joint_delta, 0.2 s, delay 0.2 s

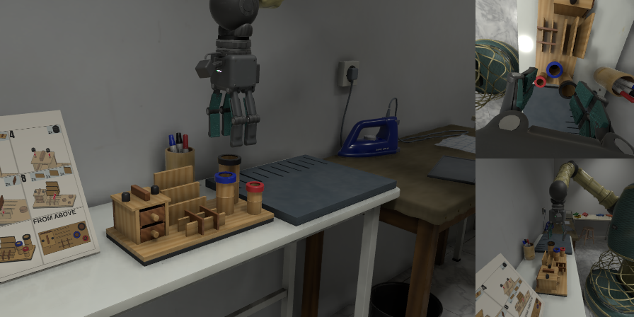R joints 126 11 61 106 -59 -64 4, 619 136 173, 1 0 -100, 96 -27 1, 71. Torso joints 411. Camera 21 766 377, 65 -71 -28, -73 -68 2

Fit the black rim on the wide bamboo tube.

R567449481508578536810500
